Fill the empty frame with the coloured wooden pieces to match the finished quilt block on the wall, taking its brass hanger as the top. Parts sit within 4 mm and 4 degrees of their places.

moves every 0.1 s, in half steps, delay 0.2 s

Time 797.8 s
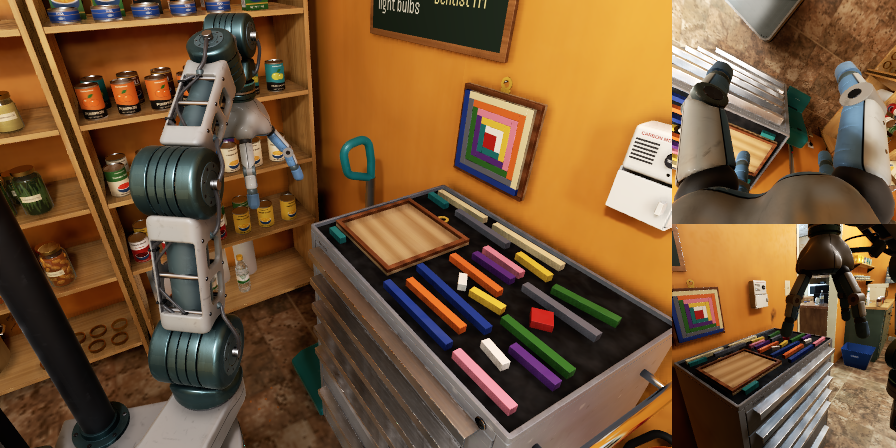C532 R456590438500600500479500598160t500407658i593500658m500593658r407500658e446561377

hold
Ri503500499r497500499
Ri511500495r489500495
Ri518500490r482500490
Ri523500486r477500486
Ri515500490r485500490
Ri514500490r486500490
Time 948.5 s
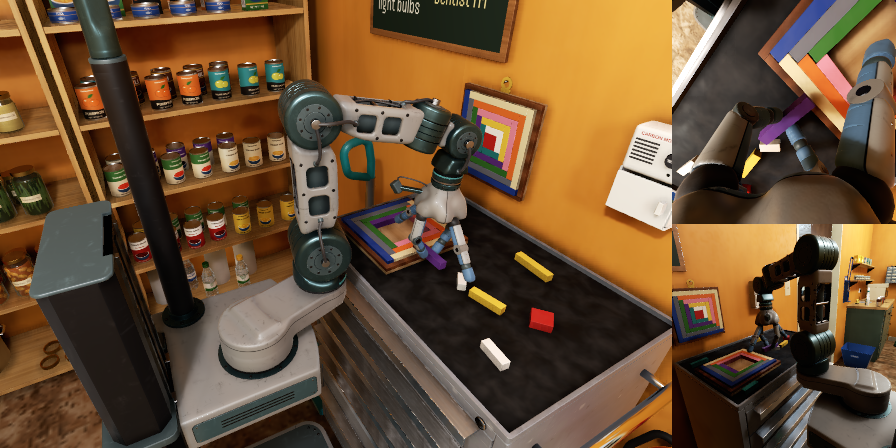C532 R546635445489599499587510548014t500484658i619500643m500518658r381500643e487553423

R446502615
R460504589502500503500
R474506558
R489504527
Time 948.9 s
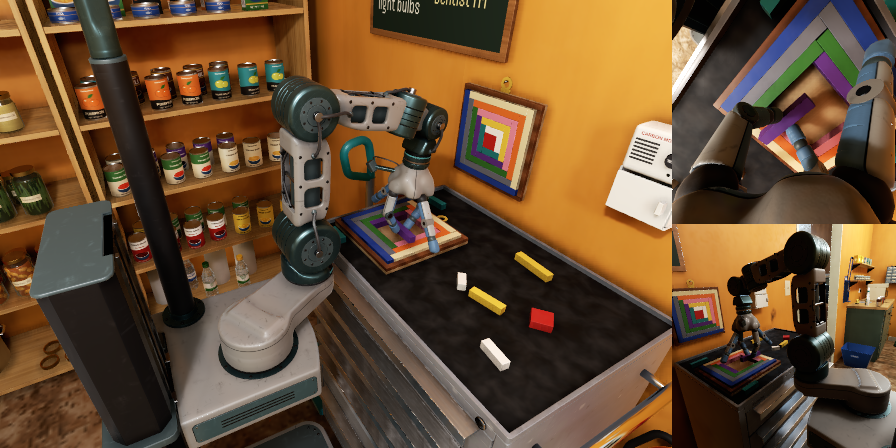C532 R535636468486599499587513548014t500484658i619500643m500518658r381500643e486553431

hold
hold
R502500499
hold
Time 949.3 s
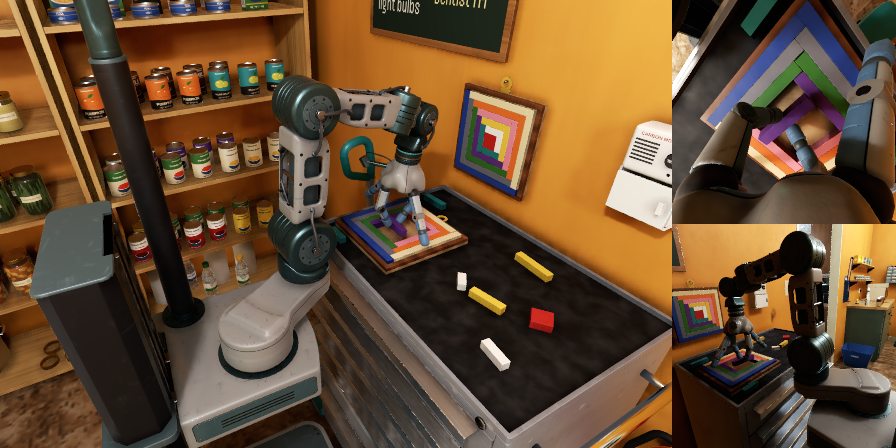C532 R533636472486599499587513548014t500484658i619500643m500518658r381500643e486553432

hold
R498504501
R498510501
R498512501
R500510500
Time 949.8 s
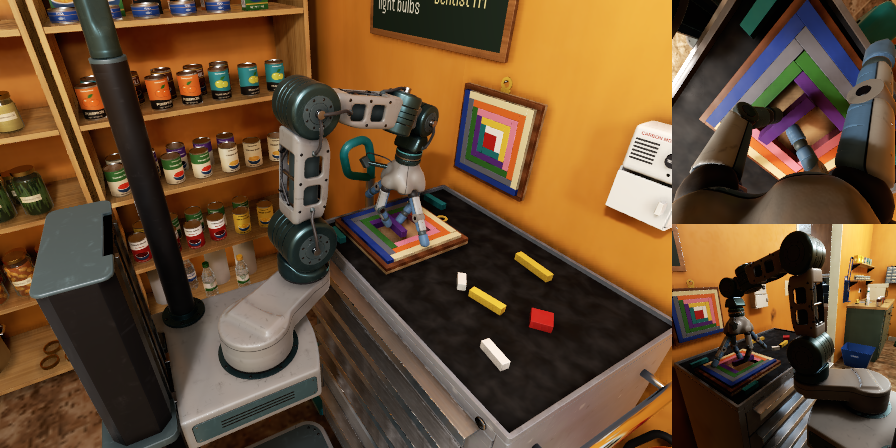C532 R533637472486599500587513548014t500484658i619500643m500518658r381500643e486553432

R502506496
R504502495
R502500496
R502502499498500501500
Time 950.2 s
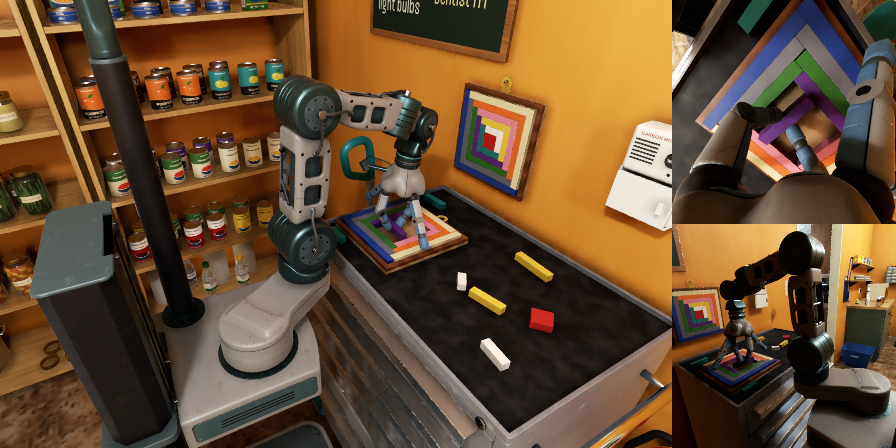C532 R533639471486599500587513548014t500484658i619500643m500518658r381500643e486553432

R498512501494500499500
R498520504492500496500
R497518502492500496500
R498512501495500496500
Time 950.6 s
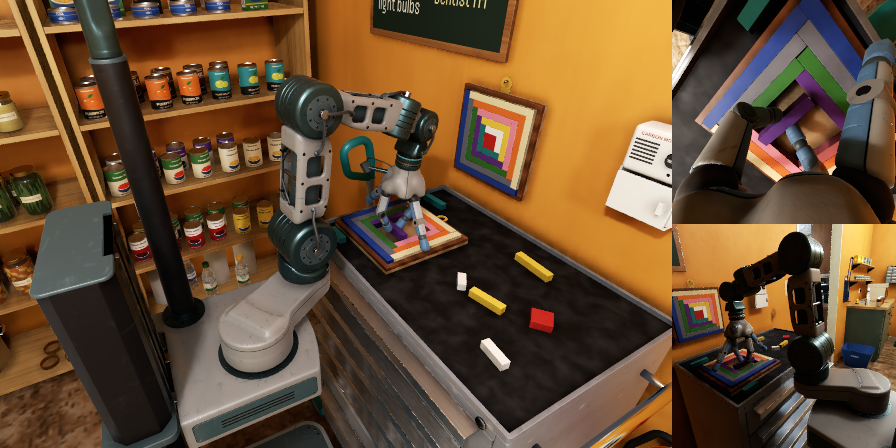C532 R533641471487599496587513547014t500484658i619500643m500518658r381500643e487553433

hold
R500502500499500498500
hold
hold
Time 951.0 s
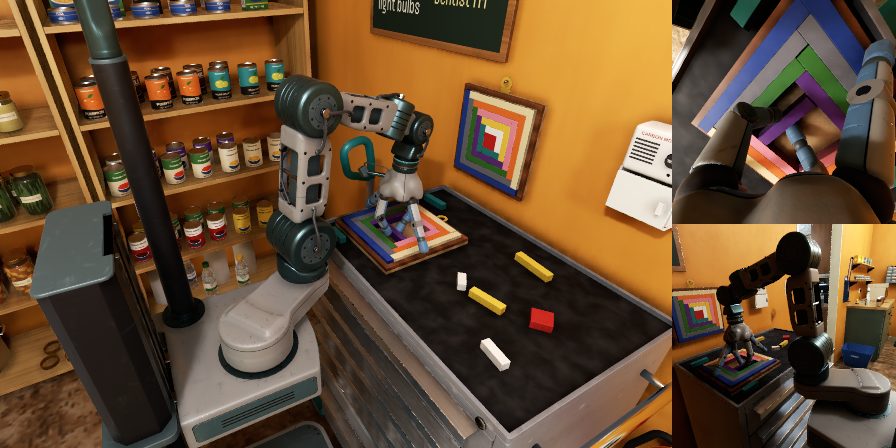C532 R533643471489599494587513547014t500484658i619500643m500518658r381500643e487553434

R500498500t500502499m500497498
R500496500t500501500m500499500
R500490500t500499500m500501500
R498486501t500497500m500503500
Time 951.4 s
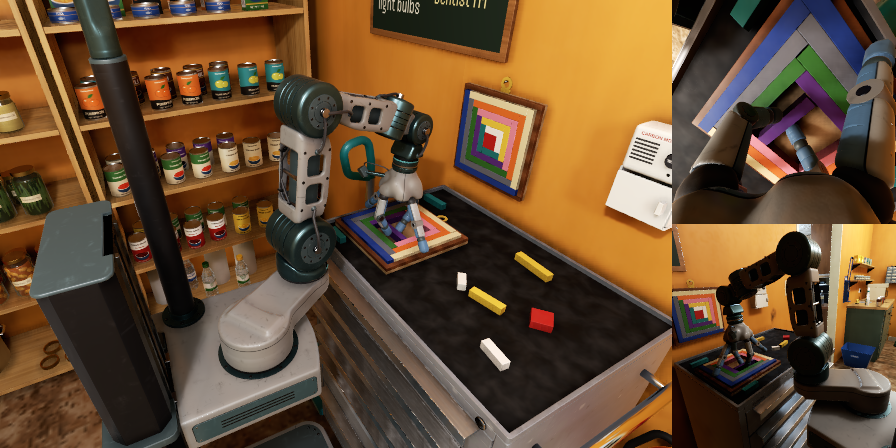C532 R533643471489599494587513547015t500484658i619500643m500518658r381500643e486553434

R496490498500498500500t500495500m500505500
R492496496t500492499i502500498m500506499r498500498
R482500490t500495499i504500497m500503499r496500497
R473500484i504500496r496500496
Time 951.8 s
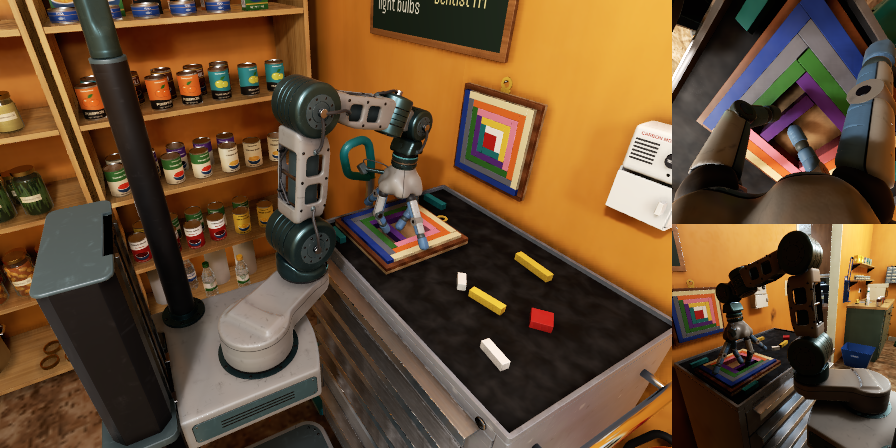C532 R532641471489599494587513548025t500479658i619500643m500523658r381500642e485553433

R470500484
R474500486i502500498r498500498
R486502493
R495500496i501500499
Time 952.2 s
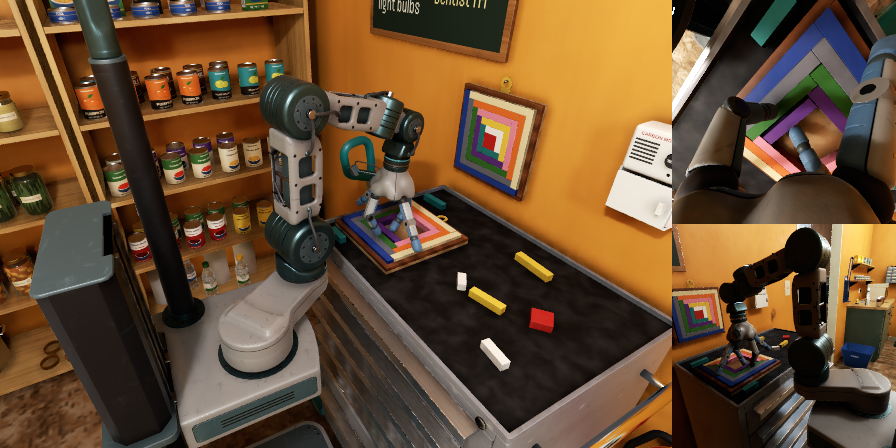C532 R527641468489599494587513548028t500476657i623500639m500524657r377500639e480553430

hold
hold
R504500502m500498500
R508496504
R513484501
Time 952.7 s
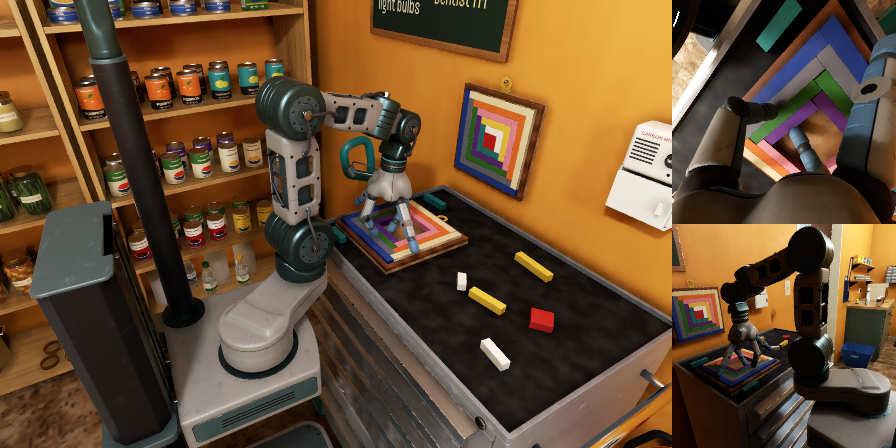C532 R526641468489599494587513548029t500476657i624500638m500525658r376500639e479553430

R522474493
R555476478501502497500
R592482465502504496500
R617492459504504495500
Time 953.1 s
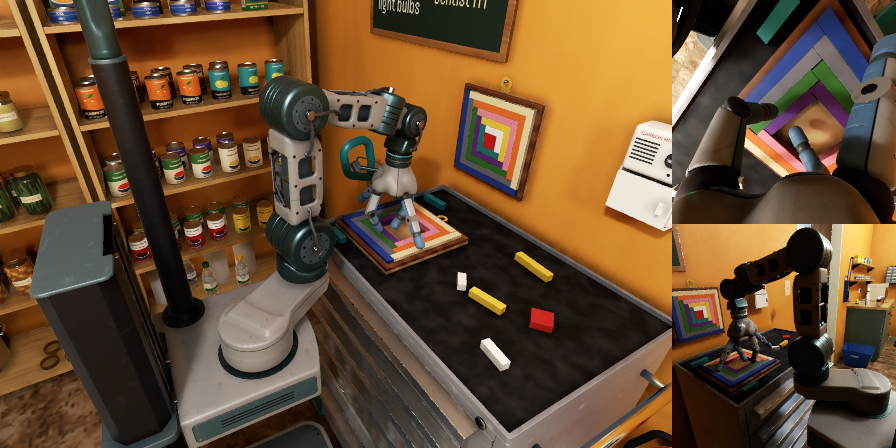C532 R532636466489599494587512547028t500476657i624500638m500523658r376500639e482553430

R622498456504504495500e573506505
R621500454503504493500
R622502456503504493500
R623502454503504493500
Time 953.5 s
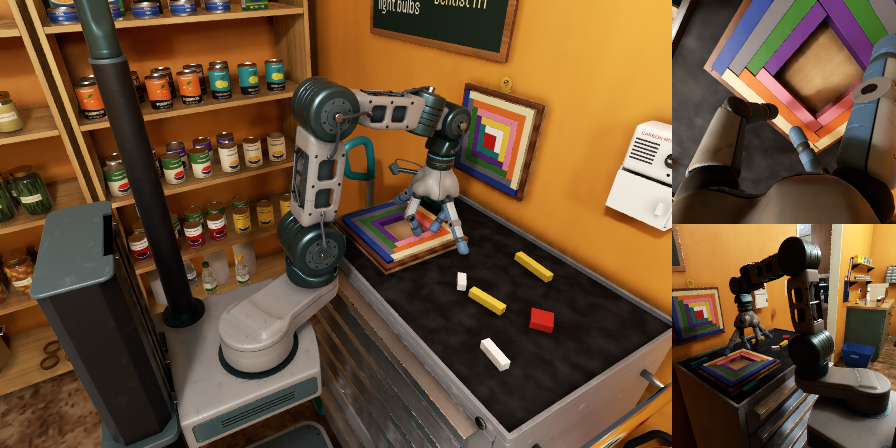C532 R557635457492600497589508545028t500476657i624500638m500523658r376500639e498554430

R625500453503504493500
R623500454503504493500
R622502456503504493500
R619510455502502492500
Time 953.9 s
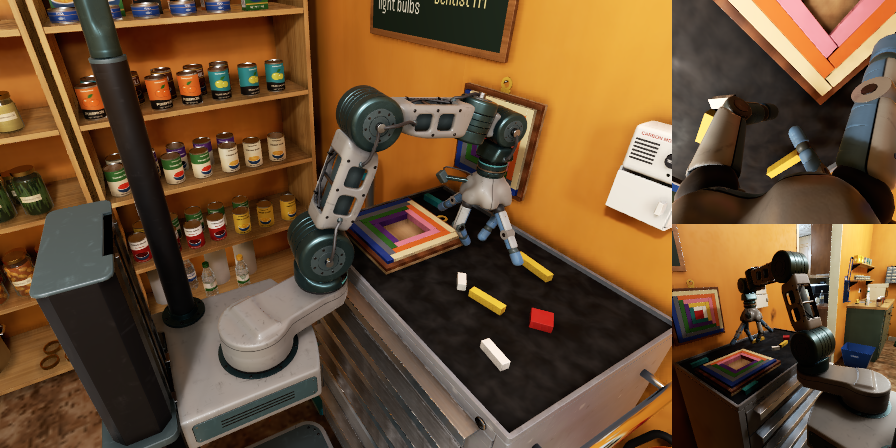C532 R584635447496600499590505543028t500476657i624500638m500523658r376500639e518559427

R611520460502502492500
R582526472
R551526483
R523516495
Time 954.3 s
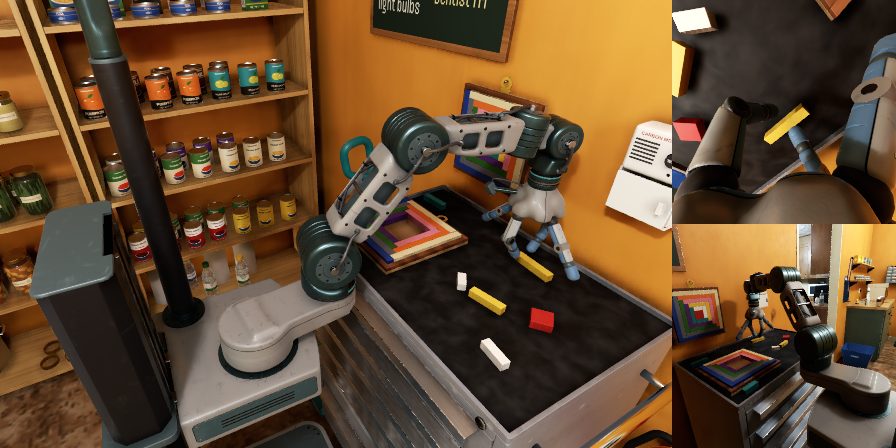C532 R606639438499600500591501541028t500476657i624500638m500523658r376500639e536569423

hold
hold
hold
R500510500t500504500m500495500
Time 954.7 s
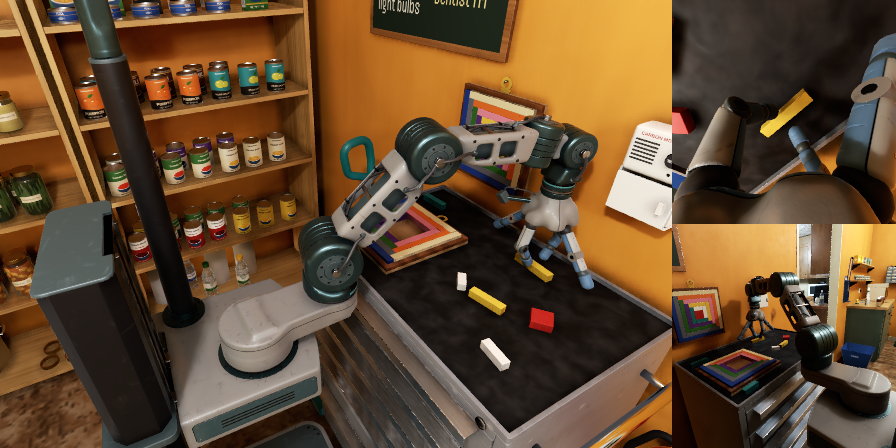C532 R609641437500600500591500541028t500476657i624500638m500523658r376500639e539571423

R500520500
R498522501t500504500m500494500
R498516501t500505500m500495500
hold
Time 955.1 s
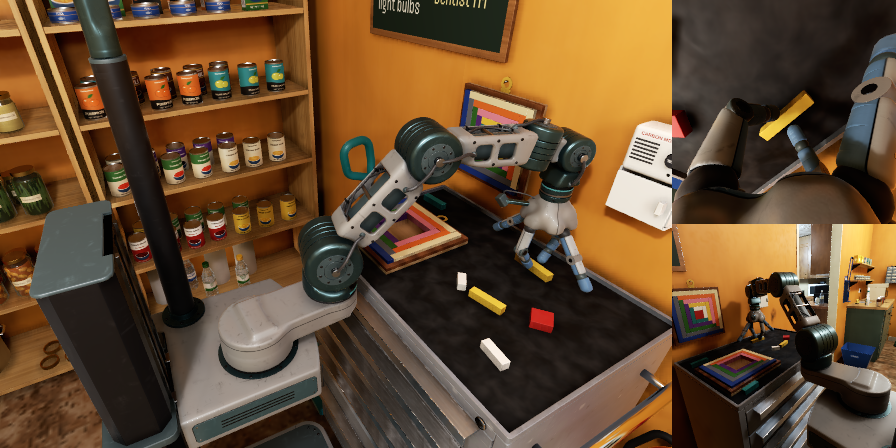C532 R609644437500600500591500541019t500480657i624500638m500519658r376500639e539571423

Rt500502499m500496498
Ri498500502r502500502
Rt500502499i497500503m500494498r503500503
Rt500503499i496500503m500495498
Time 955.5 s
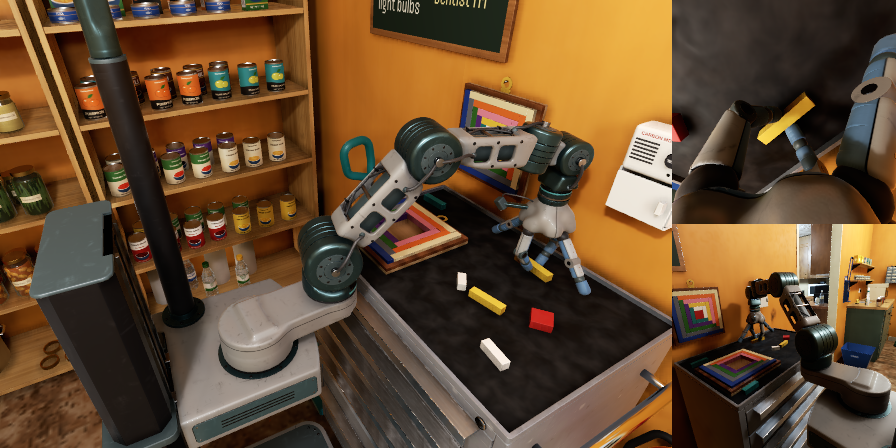C532 R609645438500600500591500541015t500482657i624500639m500516657r377500639e539571423

Rm500496499r503500502
Ri498500502
Ri495500504r502500502
R500498500r504500503
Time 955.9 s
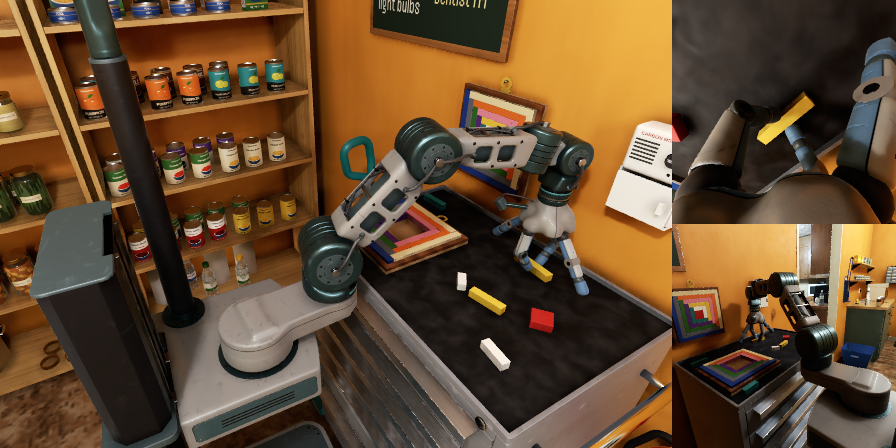C532 R609645438500600500591500541015t500482657i620500642m500516658r381500642e539571423

R500482500i497500502
R498464501
R484456508500488500500
R463460517499472503500
